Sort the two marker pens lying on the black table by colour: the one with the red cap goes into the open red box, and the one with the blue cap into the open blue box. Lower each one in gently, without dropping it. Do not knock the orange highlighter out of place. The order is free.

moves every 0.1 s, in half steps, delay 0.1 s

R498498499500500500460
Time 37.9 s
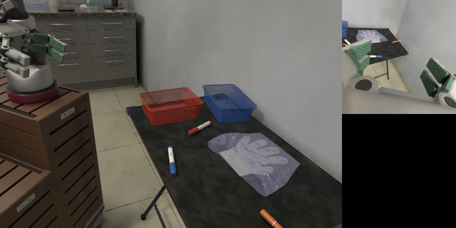C531 R431549385590536475474497403112

R507504504499498502460
R522512515499494504460
R543526528498488508500
R562538543498484512460
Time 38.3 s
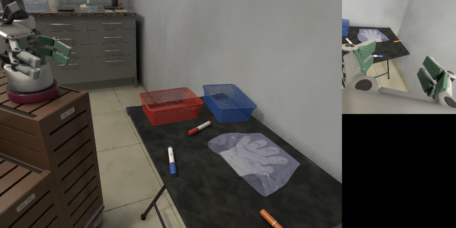C531 R434551387590537477477496403089

R576548551498482514482
R581550557497480516500
R583552557497478516500
R583552557497478516500
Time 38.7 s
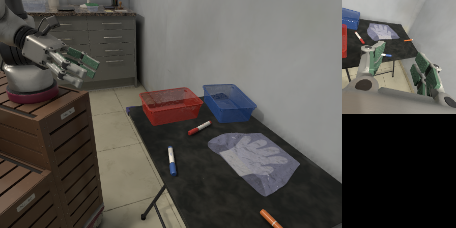C531 R450561397588546488490492401061

R582552559497478516500
R582550559497478516500
R583550557497478516500
R584552558497478516500
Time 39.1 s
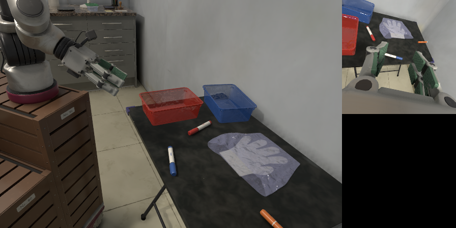C531 R468572409583556499506489401058

R584552558497478516500
R583550557497476516500
R583550557498478514500
R583550556498478514500
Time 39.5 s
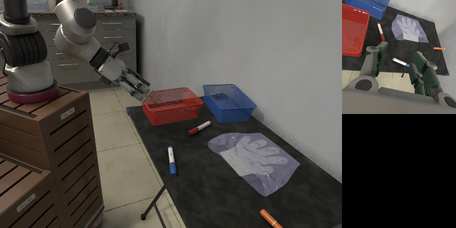C531 R485583421575565510523489403058

R584550558497478516500
R583550557497478516500
R583552557497478516500
R581554555497480516500
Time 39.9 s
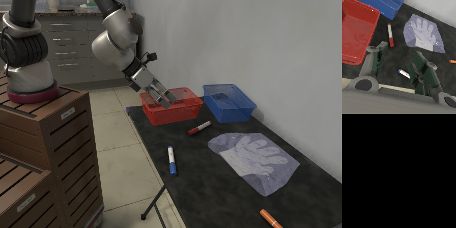C531 R503594433566573520538490408058

R581554555495480515500
R579554554495480515500
R579558554495480515500
R577560554498480514500
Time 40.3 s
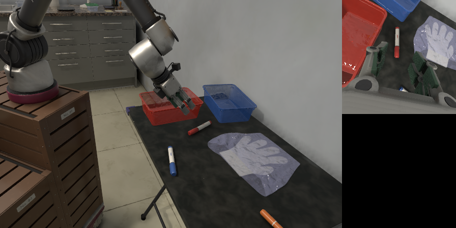C531 R520606444553580527553493415058

R572562550496480513500
R563560545496480513500
R553556538496484511500
R539550529498488508500
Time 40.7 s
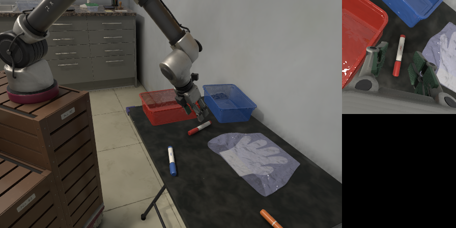C531 R534620455540586532565498424058

R526540519498490506500
R513530511499494504500
R507518504499496502500
hold
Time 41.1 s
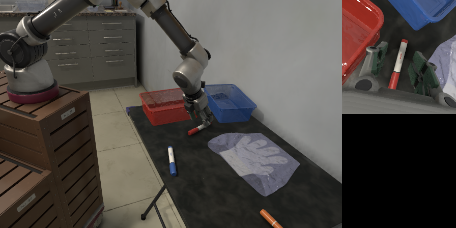C531 R540629459534588533570500428058

hold
R496494499
hold
hold
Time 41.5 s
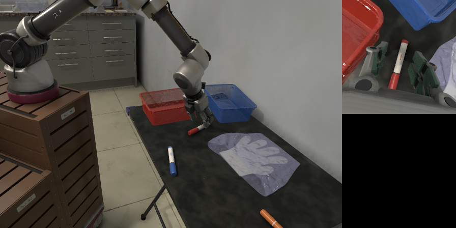C531 R540629459534588533570500429058

hold
R496494499
hold
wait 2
R499504489500502500500
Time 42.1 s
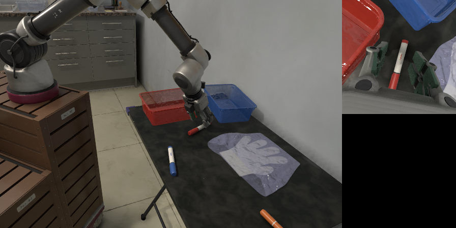C531 R540628459534588533570500429058

R501510484
R502514486
R504512495500500500460
R502508501500502500460
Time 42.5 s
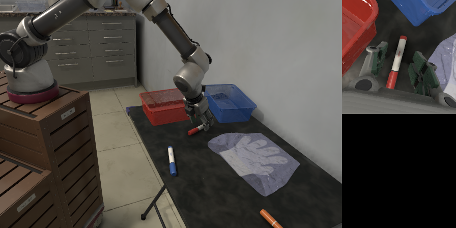C531 R540632456534588533569500428058

R499506502500502500460
R499502502
hold
R498496499500500500460
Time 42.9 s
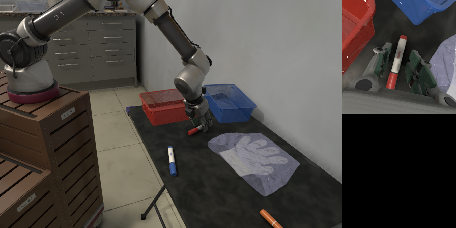C531 R541633457534588532569500427029

R496496499500500500482
hold
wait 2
R495474496
R491450495
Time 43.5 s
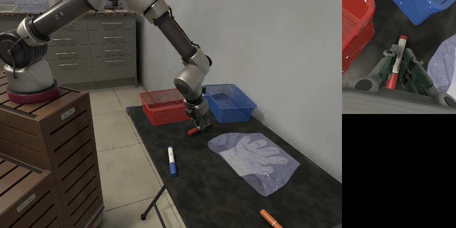C531 R541633457534588532569500427015

R484418499500498500500
R475402505
R461392517500496500500
R447398529499496502500
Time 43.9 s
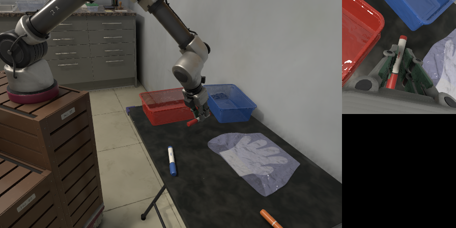C531 R537617457534588533569500428015

R431416547499494502500
R418438560
R412462573502496501500
R409482576502494501500
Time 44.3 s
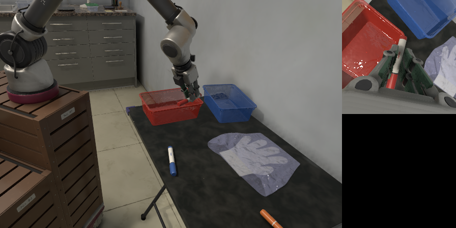C531 R523602467533588533571500430015

R415504576
R424518568499496502500
R449528549499496502500
R473530525
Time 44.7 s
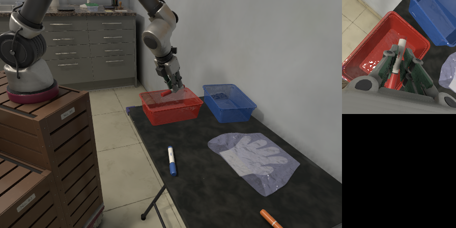C531 R509603481532588534573500432015

R491520508502498501500
R497506501
hold
hold
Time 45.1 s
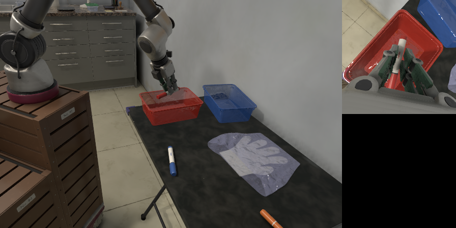C531 R506607484531588535574500433015

R501516498
R505540497
R508568500500502500500
R508582502
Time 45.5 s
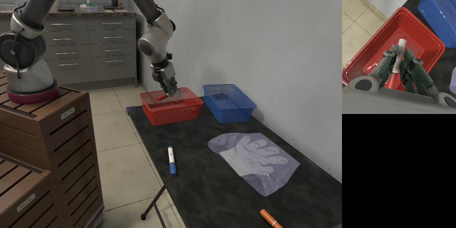C531 R507613484531589534574500433015

R507580504501502498500
R505564504
R501542503
R500526500
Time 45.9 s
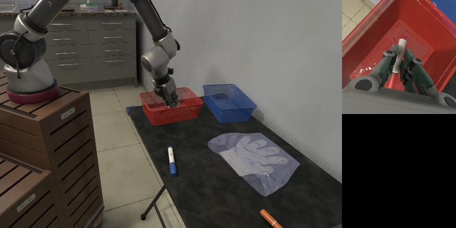C531 R509629485532589534573500432015

R500514500
R498510499500500500524
hold
R498498499
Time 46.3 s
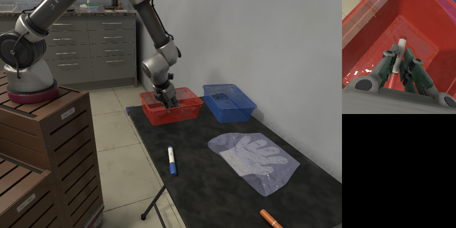C531 R509632485532588534573500432015

hold
hold
hold
hold
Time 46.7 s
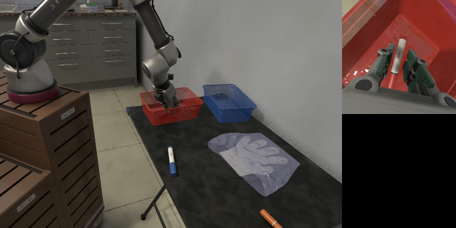C531 R509633485532589534573500432040

hold
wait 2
R495476496
R494452494498498499500
R490420486493494502500
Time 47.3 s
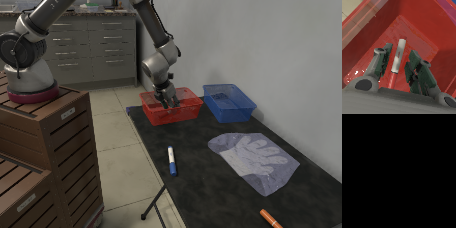C531 R508628484532589534574499432040

R490404478486488506518
R488392465479484508500
R490394453472480508500
R493400437468478509500
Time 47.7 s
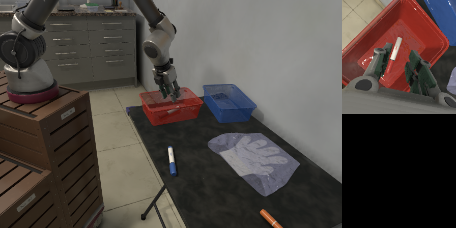C531 R507611480526593528579496439046

R494410418467476511500
R496430400467476511500
R500450387467476511500
R502476381468478509500
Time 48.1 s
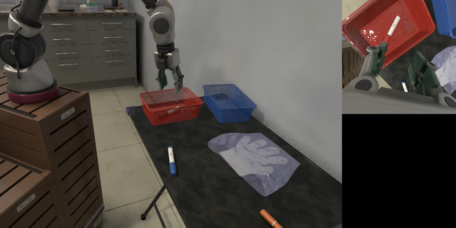C531 R506594460515599509590490457058

R503494377468478509500
R503514377467476511500
R504526380467476511500
R505540384468476509500
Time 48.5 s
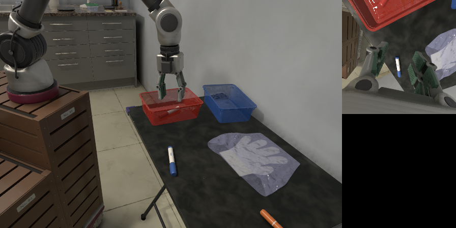C531 R507595439509599492596490473058

R506550389468476509500
R505566397468476509500
R506576408468476509500
R504582422468476509500
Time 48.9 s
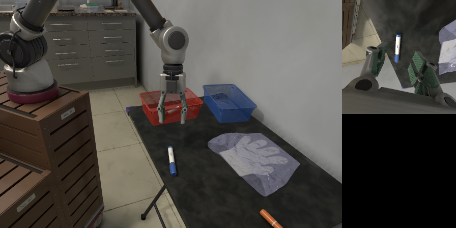C531 R509607417505596473599493491058

R503582436470478507500
R502576453475482505500
R503564465480484502500
R500546475485488502500
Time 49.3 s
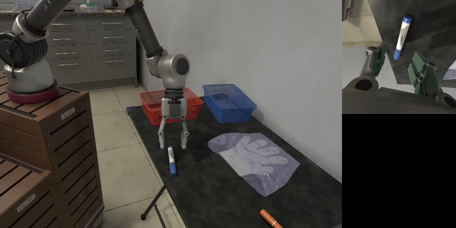C531 R510625405504590456600499507058

R498532485489492501500
R499516491
hold
hold
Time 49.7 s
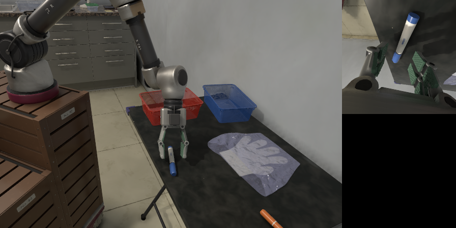C531 R510629403505587452599500510058

R498496499
hold
R499502497
R497510495
R496516492499502502460
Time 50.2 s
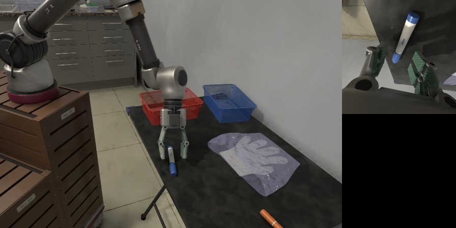C531 R510630403505587452599500510058

R498514493499502502460
R499508496500500500460
hold
hold
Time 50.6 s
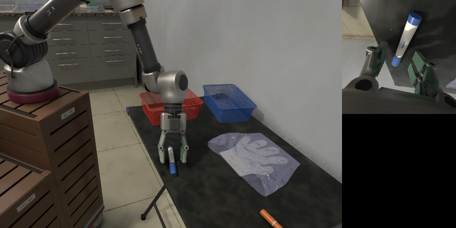C531 R510633402504587451600500510056

R498496499500500500460
R498496499500500500473
hold
hold
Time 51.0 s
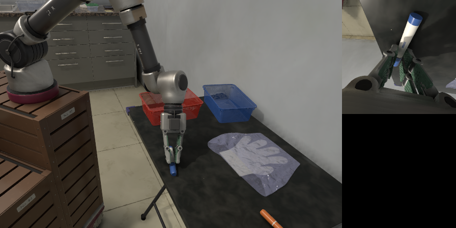C531 R510633402504587451600500510015

R499476504
R501452511500498500500
R511426526500496500500
R520416544500494500500
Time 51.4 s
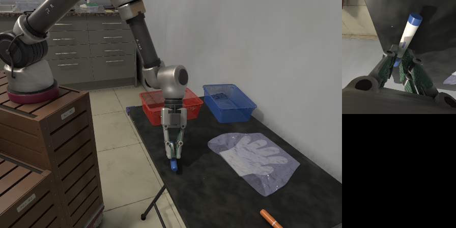C531 R510627403505587451599500511015

R534416565500492500500
R544428579499490502500
R556444589499490502500
R561456593500488500500
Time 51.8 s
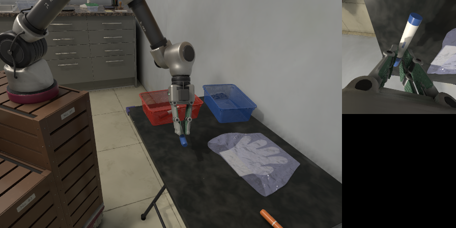C531 R518612417508587452599500517015

R562468597502488501500
R564476598502488501500
R566484598500488500500
R566488598500488500500
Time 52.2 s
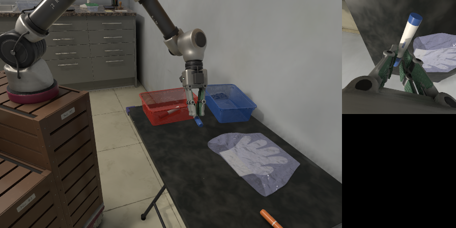C531 R533606439512587453597501526015

R566490598501488498500
R566490598501488498500
R566490598501486498500
R566490598501486498500
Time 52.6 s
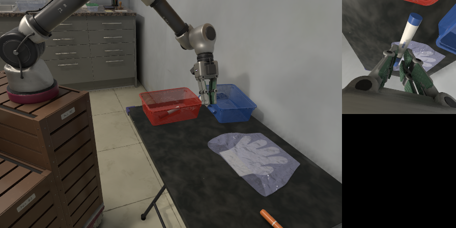C531 R545605457516587454594501533015

R566490596503488499500
R566490596500488500500
R566490598500488500500
R564492598501488498500
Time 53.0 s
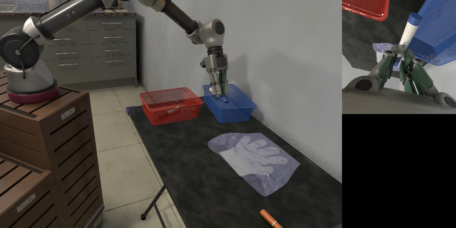C531 R559604477519587455591501541015

R563496593501488498500
R560504584501488498500
R542516559501490498500
R524522531501494498500
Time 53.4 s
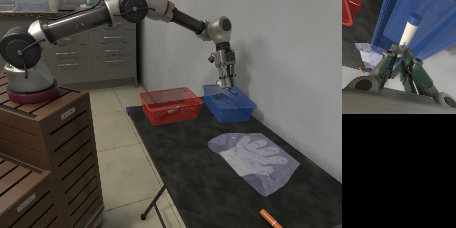C531 R572605497523587457587501549015

R510514509
R503504503
hold
hold
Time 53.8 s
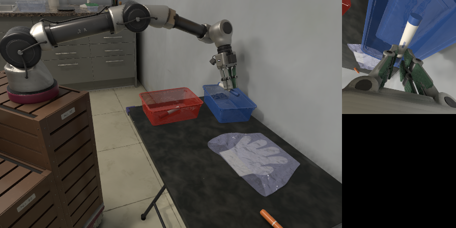C531 R574607498524587458587500550015

hold
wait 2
R495496496
hold
R497494497
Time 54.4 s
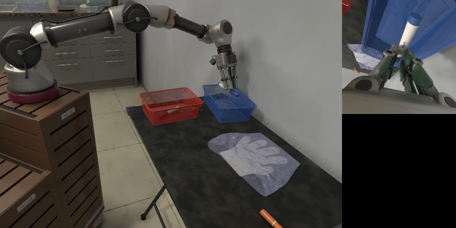C531 R574608498524587458587500550015

hold
hold
hold
R499516496
R500540494
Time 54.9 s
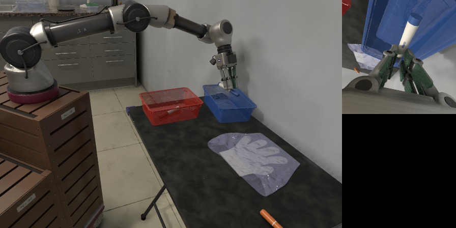C531 R574607498524587458587500550015

R501570490
R504582489
R504580489
R502566492
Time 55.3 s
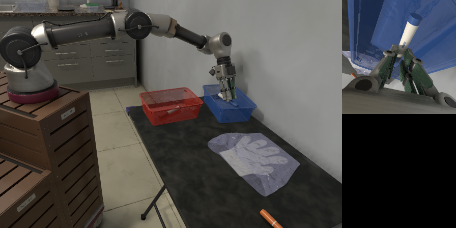C531 R575622496524587458587500550015

R500544494
R499526496
R499512496
R499508497500500500524
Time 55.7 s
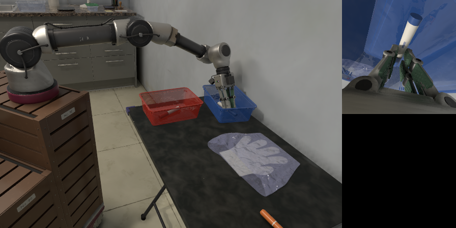C531 R576631495524587458587500550015

R497504497
hold
hold
hold
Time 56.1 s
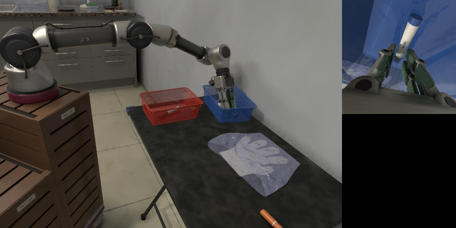C531 R576633495524587458587500550036

hold
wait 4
R496494501
hold
hold
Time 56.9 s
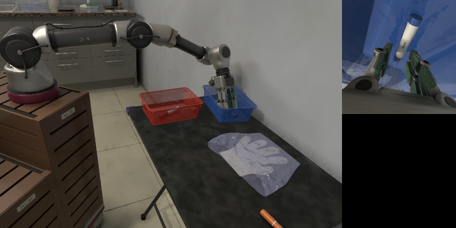C531 R576633495524587458587500550040

hold
R496476501
R494450505
R491416508
R486396510
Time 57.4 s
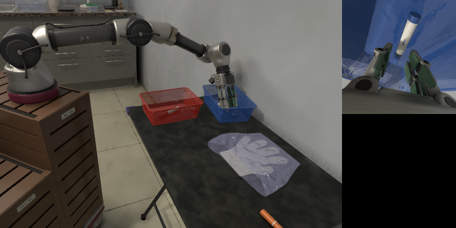C531 R576629496524587458587500550040

R482382511
R476380511500502500540
R465386506500502500540
R455398503500500500540
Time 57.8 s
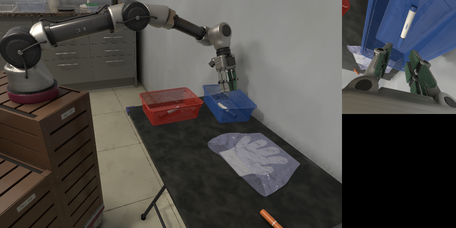C531 R573607498524587458587500549040

R456422499500500500540
R465450499500500500532
R480476498
R490490499
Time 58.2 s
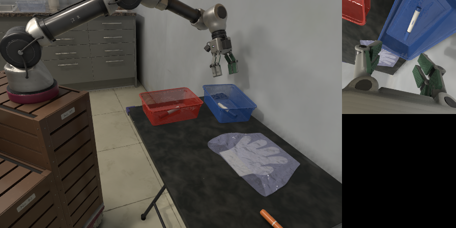C531 R565591498525587458587499550081

hold
hold
hold
hold
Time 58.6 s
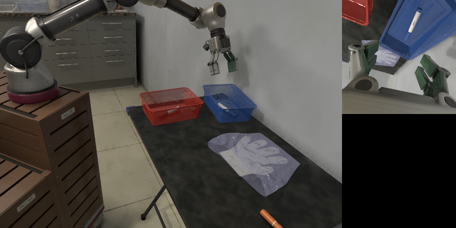C531 R564591499524587458587500550090

hold
hold
hold
hold
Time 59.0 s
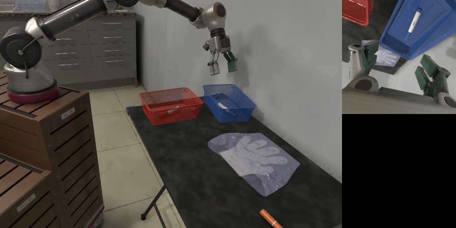C531 R564591499524587458587500549090

hold
hold
hold
hold
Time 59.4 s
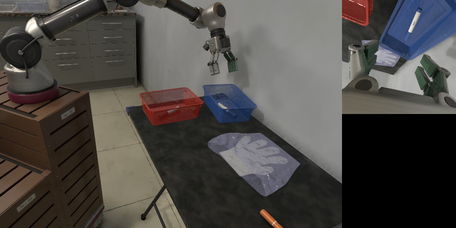C531 R564591499524587458587500549090

done
